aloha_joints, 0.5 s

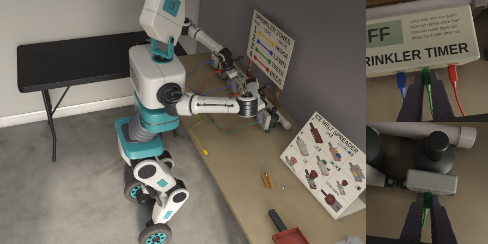R joints 104 37 -113 99 -101 65 -114, 560 -174 871, 35 0 -94, 0 -100 0, 13. L joints 101 31 -109 97 -102 68 -110, 558 133 872, 35 0 -94, 0 -100 0, 13. Torso joints 315. Base. Camera -384 -1436 2070, 29 72 -63, 94 -34 4
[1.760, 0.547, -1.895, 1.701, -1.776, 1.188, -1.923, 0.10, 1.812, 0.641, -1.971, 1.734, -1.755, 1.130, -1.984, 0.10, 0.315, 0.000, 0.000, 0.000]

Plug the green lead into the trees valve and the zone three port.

[1.760, 0.547, -1.894, 1.698, -1.775, 1.187, -1.927, 0.23, 1.810, 0.634, -1.970, 1.720, -1.744, 1.134, -1.995, 0.23, 0.315, -0.001, 0.000, 0.000]
